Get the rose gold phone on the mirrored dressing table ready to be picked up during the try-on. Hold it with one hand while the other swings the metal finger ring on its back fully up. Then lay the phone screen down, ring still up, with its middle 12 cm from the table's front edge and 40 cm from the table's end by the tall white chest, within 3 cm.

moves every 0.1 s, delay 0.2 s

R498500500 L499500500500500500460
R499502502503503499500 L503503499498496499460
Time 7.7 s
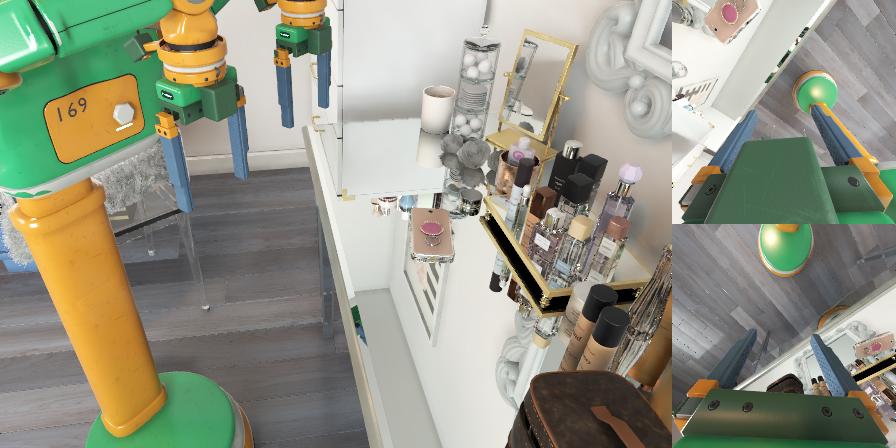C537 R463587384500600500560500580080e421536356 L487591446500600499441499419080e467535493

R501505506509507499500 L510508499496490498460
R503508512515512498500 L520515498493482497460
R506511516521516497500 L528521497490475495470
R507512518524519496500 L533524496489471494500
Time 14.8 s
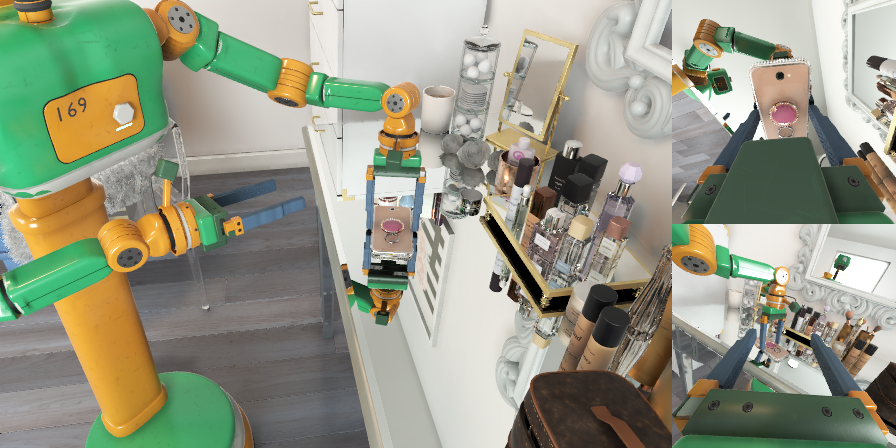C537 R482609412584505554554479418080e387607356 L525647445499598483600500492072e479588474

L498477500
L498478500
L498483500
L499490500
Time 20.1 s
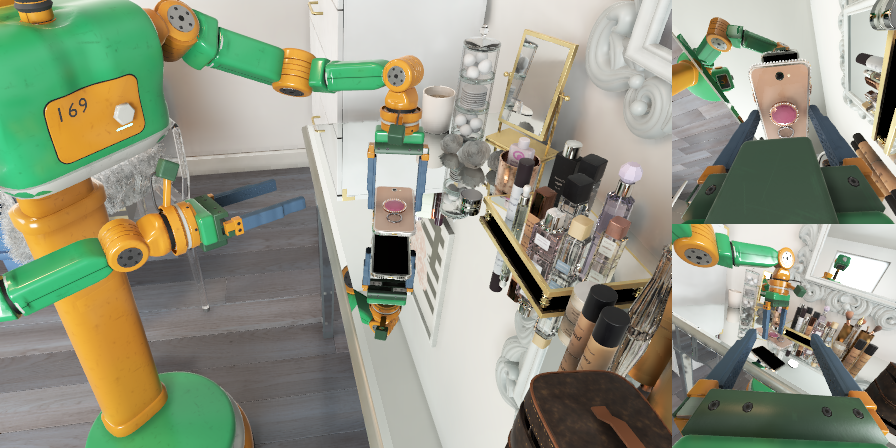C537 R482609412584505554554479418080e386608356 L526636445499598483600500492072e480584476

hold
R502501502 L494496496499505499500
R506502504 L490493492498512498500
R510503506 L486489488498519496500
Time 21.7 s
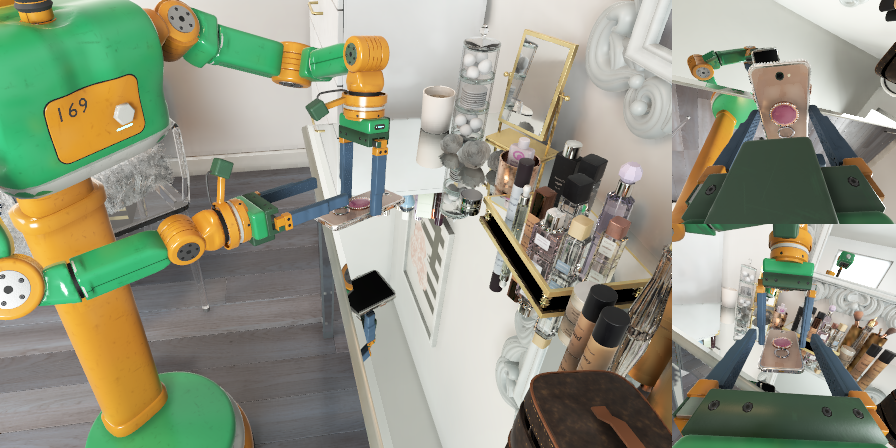C537 R497614421584505554554479418080e402607364 L509622427498596473554479418072e480582480

hold
R502507501500500500462
R507514502
R509517502
R508516502499500500500
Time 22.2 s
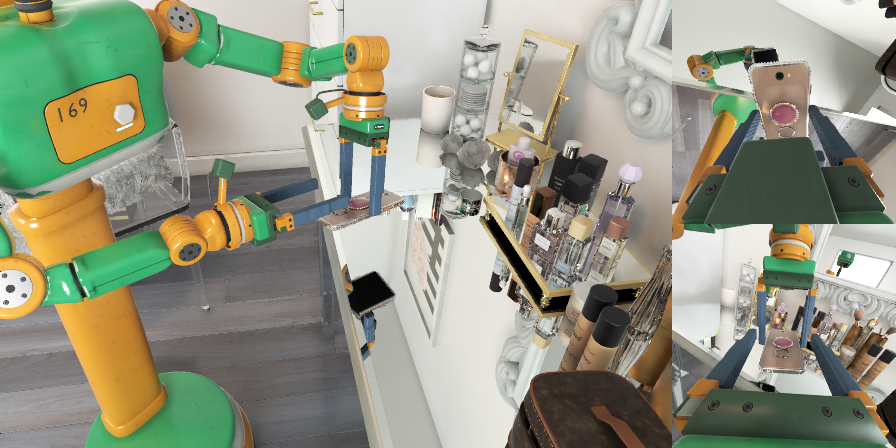C537 R498616421584505554554479418065e405606365 L509622427497596473554479418072e480582480

R505512501
R502509499
hold
hold
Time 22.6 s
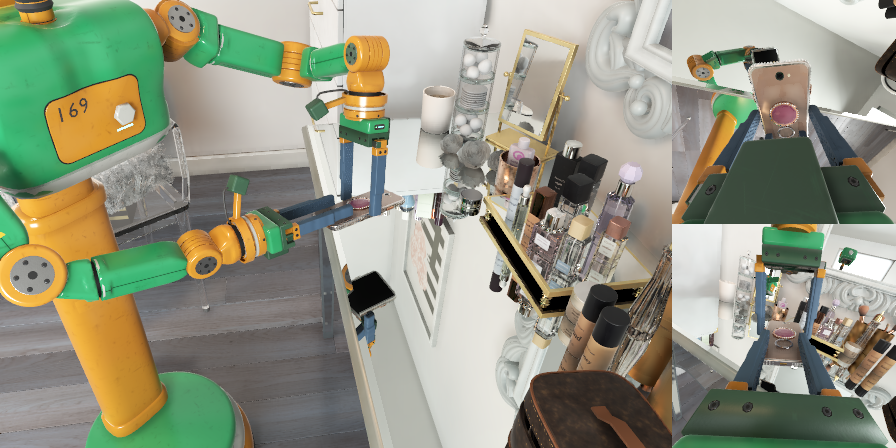C537 R502621422584505554554478419042e408604366 L509622427497596473554479418072e480582480

R498501500
R498501500500501501481
hold
hold
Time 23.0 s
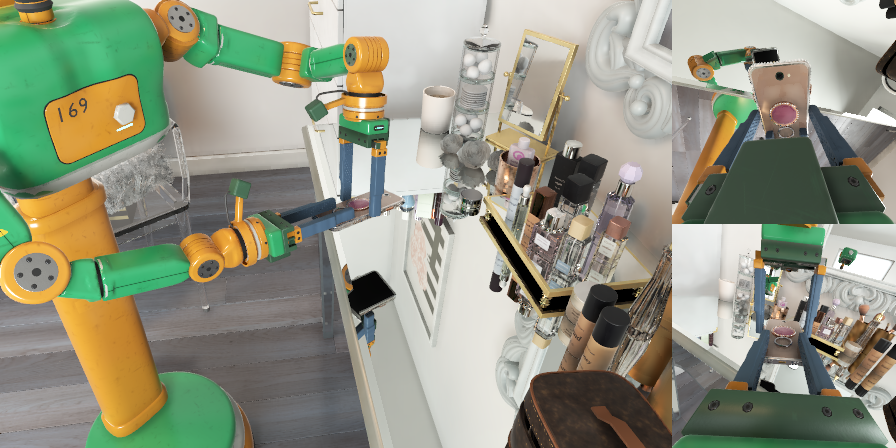C537 R502622422584505554554478419042e409604366 L509623427498596474554479418072e480582479

hold
hold
R499501499500500500494
hold
hold
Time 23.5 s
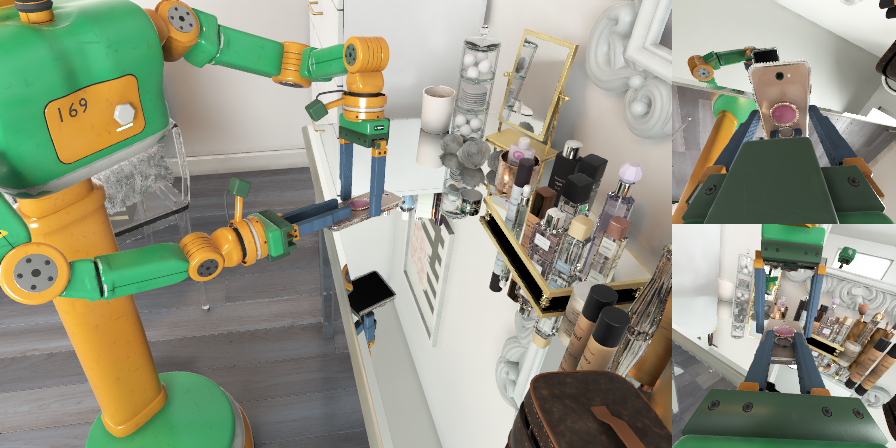C537 R502622422584505554553478418028e409604366 L509623427498596474554479418072e480582479

hold
R498498501
R498495502
R499493503
R501492504
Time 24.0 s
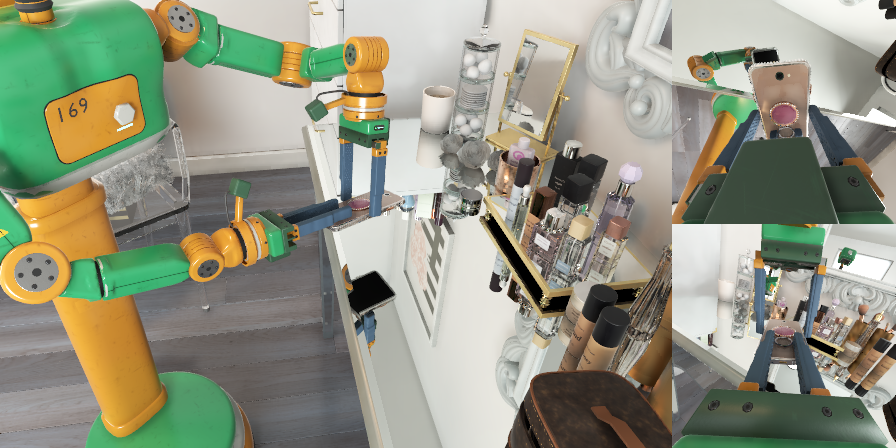C537 R502622422584505554553478418027e409604366 L509623427498596473554479418072e480582479

R503492505 L498500499
R505494506
R506495506500500500500
R506497506500500500500
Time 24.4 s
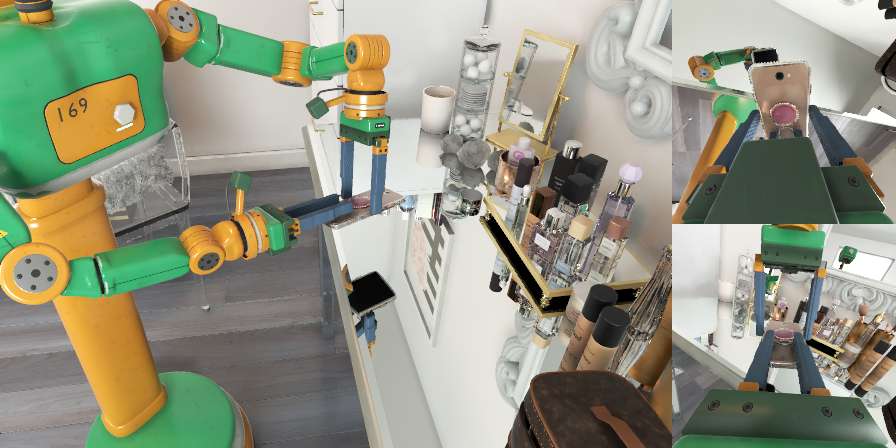C537 R503620423584506554553478418028e409605367 L509622427498596474554479418072e480582480

R507499506
R507500506
R506500506
R505500505500500500510
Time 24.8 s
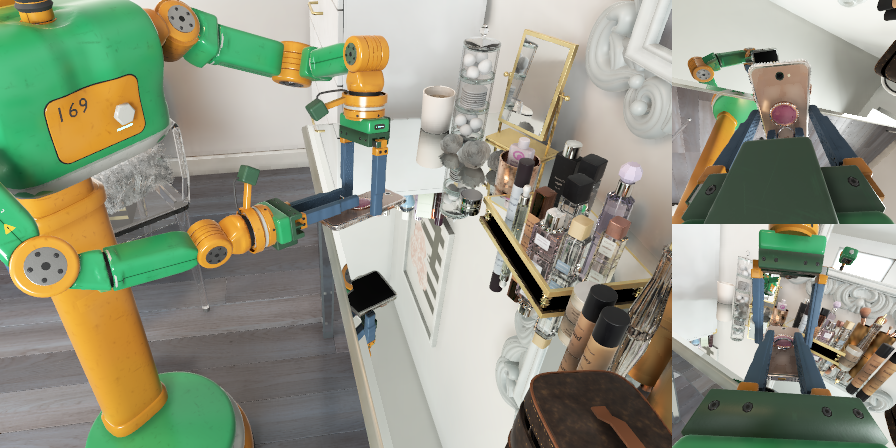C537 R506619425584505554554479418028e413603370 L509622427498596474554479418072e479582480

R502500503500500500507
hold
hold
R497499499
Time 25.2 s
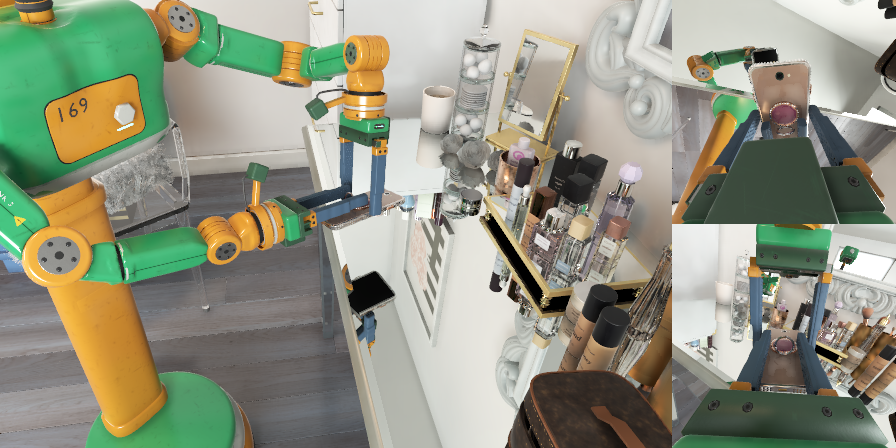C537 R508619427584506554554479418035e414602371 L509622427497596473554479418072e480582480

R491499495
R484498491
R476495486500500499500
R472493483
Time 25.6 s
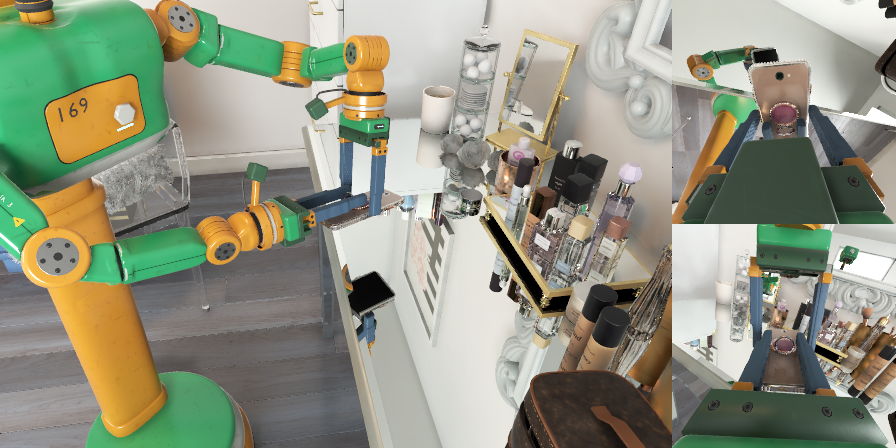C537 R506619426584506554554479418035e411604369 L509622427497596473554479418072e480582480

R470492483
R471492484
R477493488
R484495492
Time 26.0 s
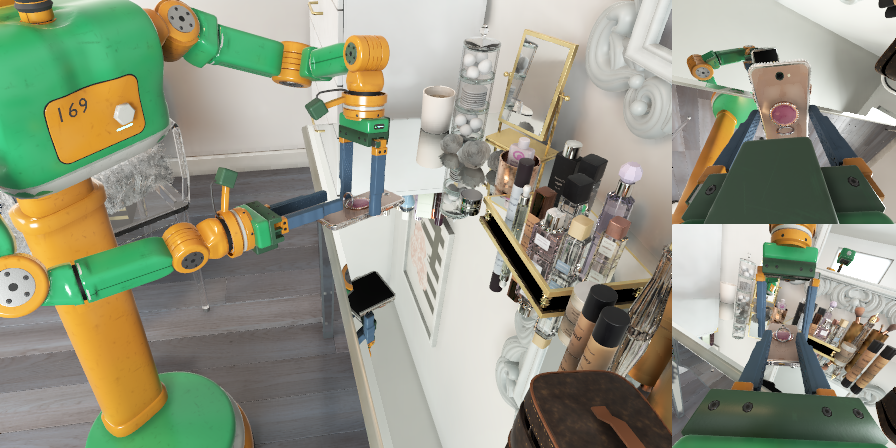C537 R497617420584506554553478418035e402607363 L509622427497596473554479418072e480582480

R491497496
hold
hold
hold
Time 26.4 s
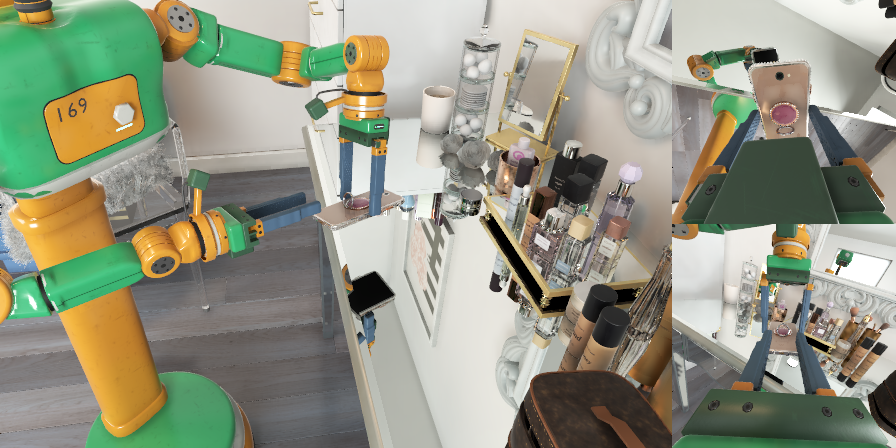C537 R490615416584506554554478418035e394608360 L509622427497596473554479418072e480582480

L501502507501497501500
L504506516501493502500
L507511528503488503500
L510515538504485504500
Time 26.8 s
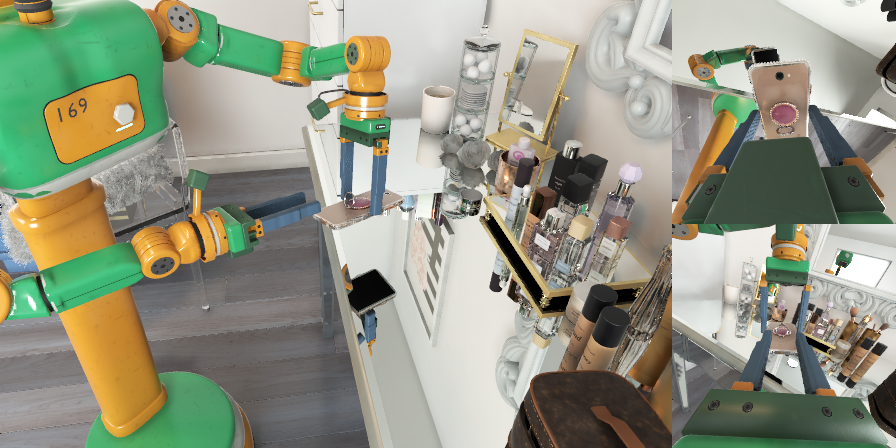C537 R490615416584506554554478418035e395608359 L510624430497596473558480421072e479582481

L513518545505482505500
L514520549506479506500
L514520550506479506500
L514520548506480505500
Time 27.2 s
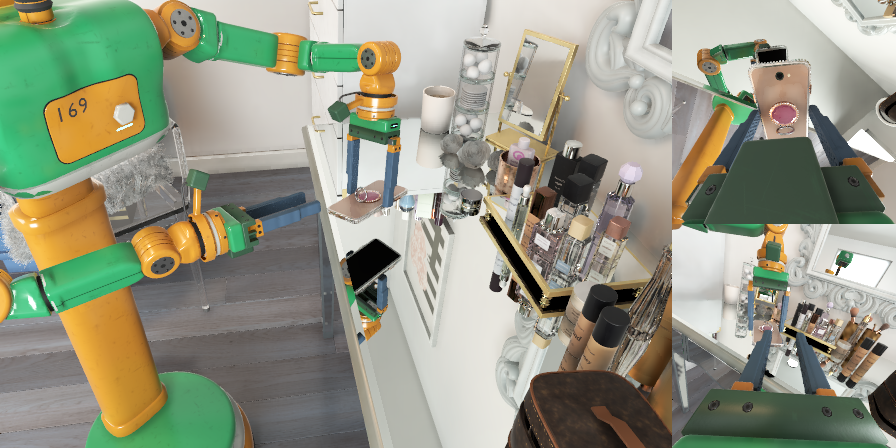C537 R490615416584506554554478418035e395608359 L516631447495597478577490437072e476579488

L511521537505484503500
L506523525504489502500
L502521512503494501500
L500517504
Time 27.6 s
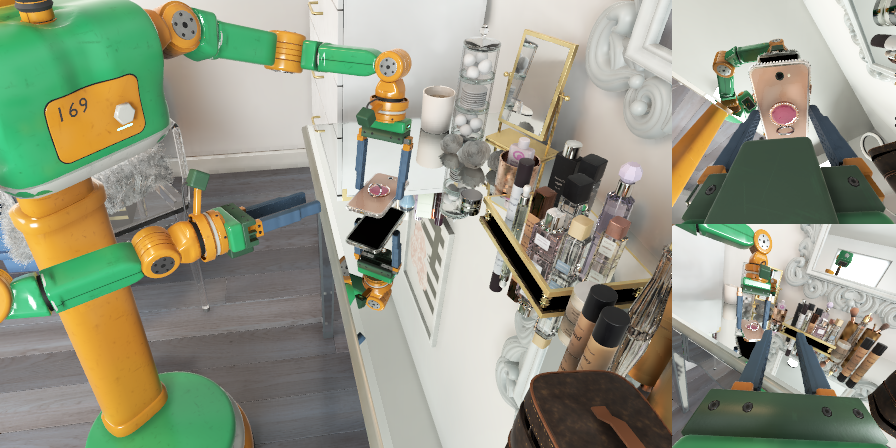C537 R490615416584506554554478418035e395608359 L521641463493598482590498457072e475580488

L499512500
L498507500
L498503500
hold
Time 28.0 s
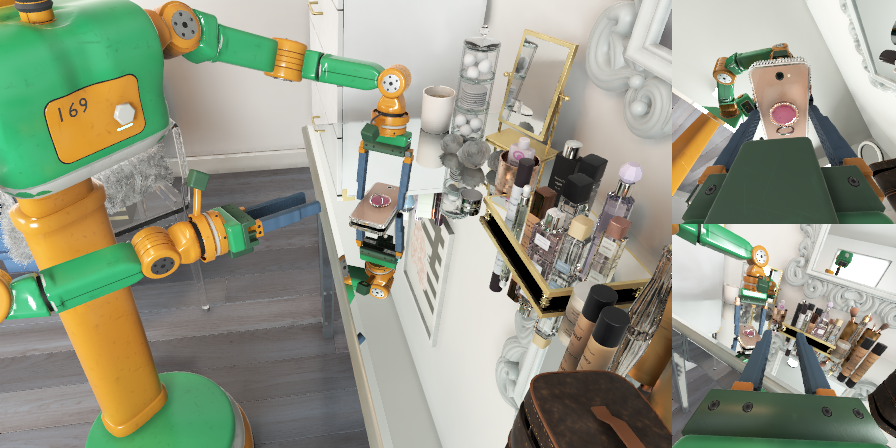C537 R490615416584506554554478418035e394608359 L521647465493598484591499459072e475582486

hold
L499499500
hold
hold
hold
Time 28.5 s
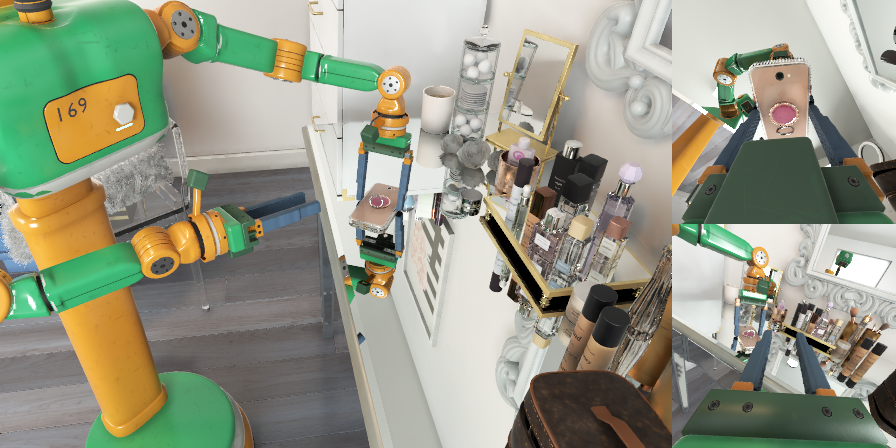C537 R490615416584506554554478418035e395608359 L521647465493598484591500458072e475582486

L498500500500500500510
hold
L498499500
L498491499
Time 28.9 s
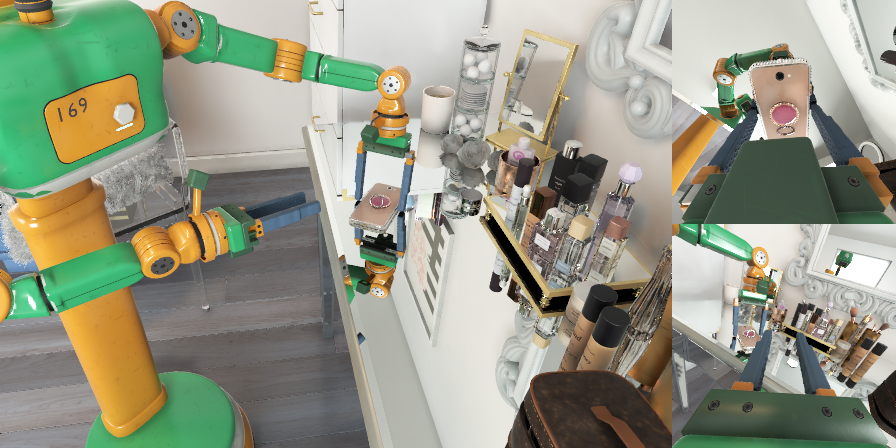C537 R490615416584506554554478418035e395608359 L521647465493598484591500458080e475582486

L498481499
L495471499
L489464499
L482462499
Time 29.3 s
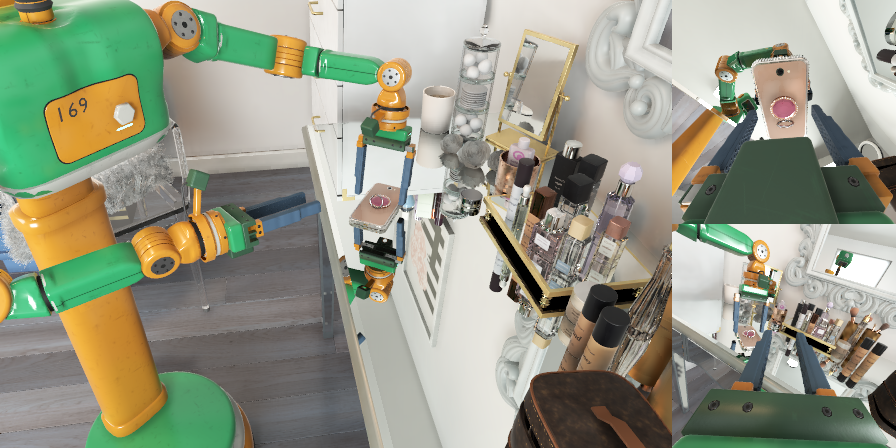C537 R490615416584505554554478418035e395608359 L521642464493598484591499458080e475581487

L477463499
L478470499
L482479498
L489488498
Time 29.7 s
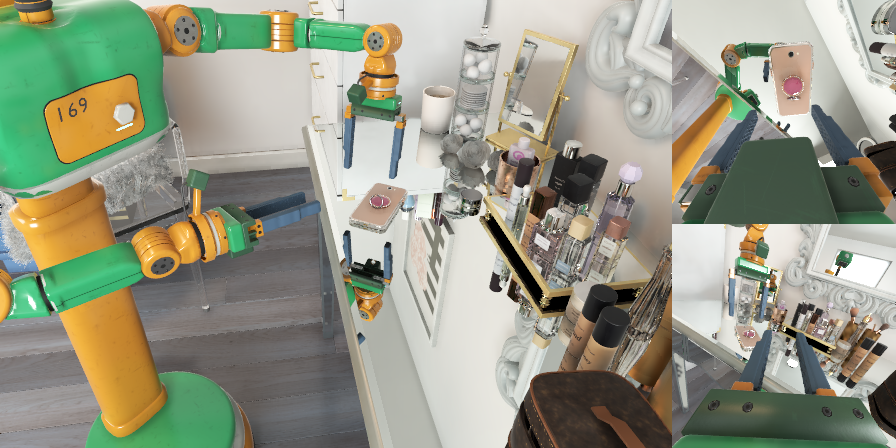C537 R490615416584505554554478418035e395608359 L514626464494599484591499458080e472572495

hold
hold
hold
hold
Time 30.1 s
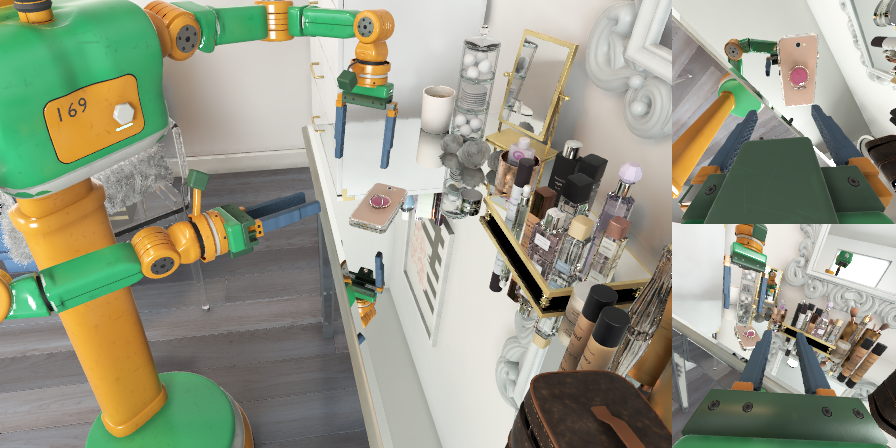C537 R490615416584506554554478418035e395608359 L511622463493598484591499458080e470568498

hold
hold
L498499501
hold
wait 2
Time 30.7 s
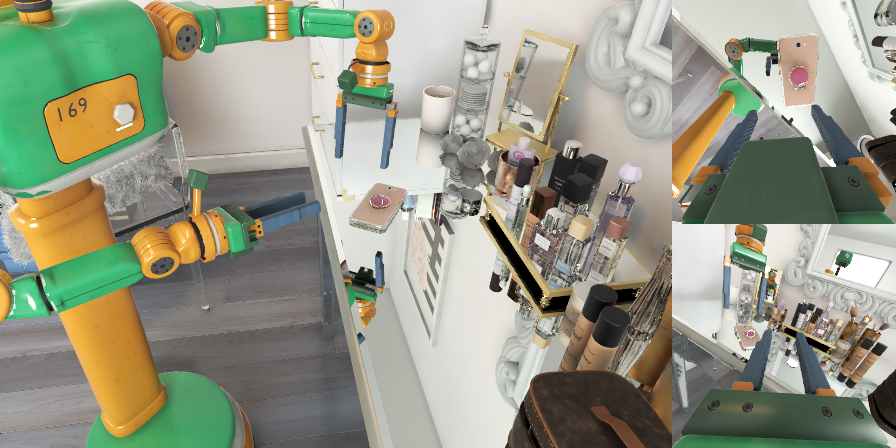C537 R490615416584506554554478418035e395608359 L511622464493598483591499458080e470568498

hold
hold
hold
hold
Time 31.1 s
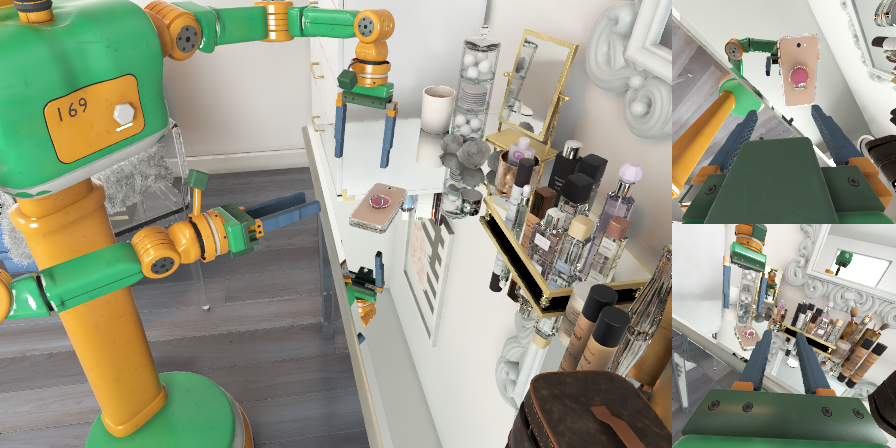C537 R490615416584506554554478418035e395608359 L511622464493598484591499458080e470568498

hold
hold
hold
hold
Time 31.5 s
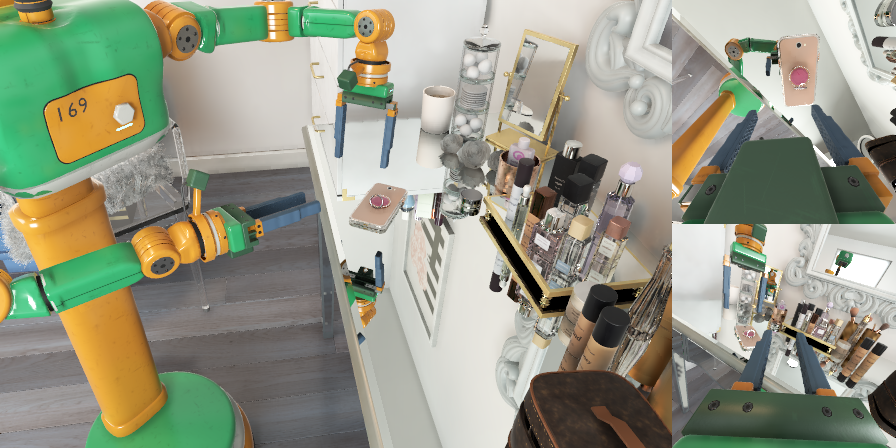C537 R490615416584506554554478418035e395608359 L511622464493598484591499458080e470568498

done
